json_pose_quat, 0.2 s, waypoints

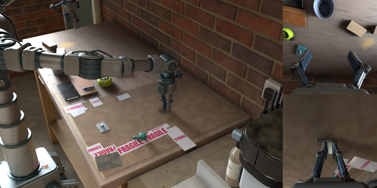R 564 -576 931, 0 -1 -100, 29 -96 1, 12. L 448 70 1137, 0 0 -100, 0 100 0, 96. Base. Camera -183 -1422 1760, 48 67 -56, 81 -59 -1
{"right": {"position": [0.564, -0.576, 0.931], "rotation": [0.003, 0.989, 0.149, 0.000], "gripper": 0.012}, "left": {"position": [0.448, 0.070, 1.137], "rotation": [0.001, 0.001, -1.000, -0.001], "gripper": 0.096}, "base": [0.000, 0.000, 0.000]}

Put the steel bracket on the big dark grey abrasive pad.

{"right": {"position": [0.563, -0.575, 0.953], "gripper": 0.000}, "left": {"position": [0.447, 0.070, 1.137]}}
